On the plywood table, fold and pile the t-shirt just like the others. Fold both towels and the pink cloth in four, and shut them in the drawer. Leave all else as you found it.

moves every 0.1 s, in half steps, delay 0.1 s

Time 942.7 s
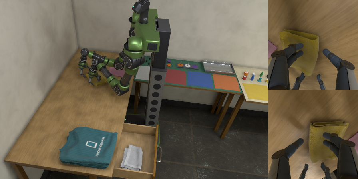C541 R397829674526597504570478568053t500465646i512534647m488535647e478793675 L421830647507597525425522437053t500535646i512465647m488465647e488795583

R506516509498500498500 L504518497503500504500
R506518507497500496500 L504518497
R505520505 L502520500503500504500
R504520501 L502520500502500502500
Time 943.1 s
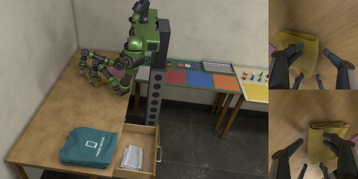C541 R398832675527596503570478568053t500465646i512534647m488535647e479794675 L421832646506596526425521437053t500535646i512465647m488465647e489796582

R502520500 L502520500
R502518500 L502518498
R502516500 L502516498
R502514500t500503500i500497500m500497500 L502512498t500497500i500503500m500503500
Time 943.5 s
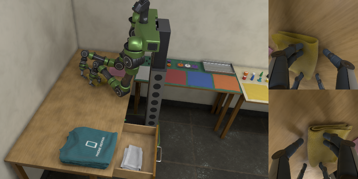C541 R398835676528596502570478568052t500465646i512534647m488535647e479794675 L421836647505596527425522437053t500535646i512465647m488465647e490796581

R504508499t500505499i500496499m500496499 L504508501t500495499i500504499m500504499
R506504501t500503500i500497500m500497500 L507504503502500500500t500488497i500509498m500509498
R507502503500500498500t500504500i500497500m500497500 L507504505t500482495i500515497m500514497
R507502505502500498500t500510498i500491499m500491499 L507502503502500498500t500482495i500516497m500515497
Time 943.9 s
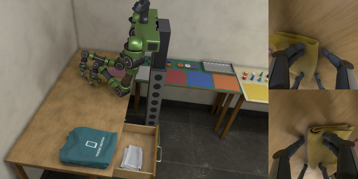C541 R398837676528596502570478568046t500468645i512532646m488532647e480794675 L422837647505596527425522438039t500527644i512470646m488471645e490796581

R507502505t500518495i500485497m500485497 L507500503502500498500t500485496i500515497m500514497
R507500505502498498500t500524491i500480495m500480494 L507500503t500489497i500513497m500512498
R507500503502498498500t500519493i500481495m500483495 L507500505504502497500t500494499i500509499m500508499
R507500503504498497500t500513496i500485497m500487497 L507500505t500498501i500506500m500505500
